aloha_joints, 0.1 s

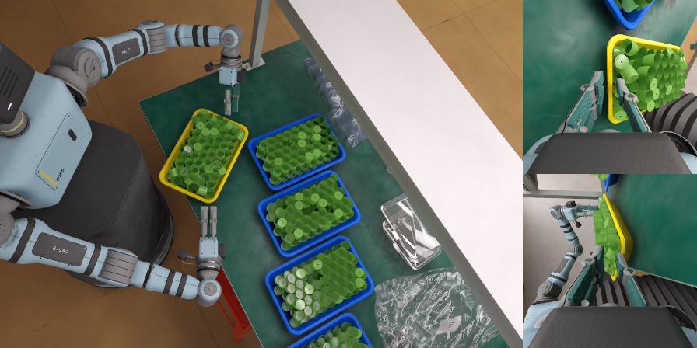R joints 49 -3 33 74 -104 -12, 441 25 73, -31 93 -21, 6 -20 -98, 19. L joints 19 58 82 90 -96 -4, 390 389 73, 18 -54 -82, -11 -84 53, 21. Torso joints 237. Camera 547 -257 1219, 1 37 -93, 95 27 11
[0.338, 1.008, 1.424, 1.565, -1.674, -0.073, 0.18, 0.855, -0.045, 0.568, 1.284, -1.809, -0.206, 0.16, 0.237]

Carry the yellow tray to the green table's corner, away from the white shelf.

[0.368, 1.033, 1.442, 1.596, -1.703, -0.038, 0.18, 0.843, -0.045, 0.618, 1.294, -1.821, -0.168, 0.16, 0.217]
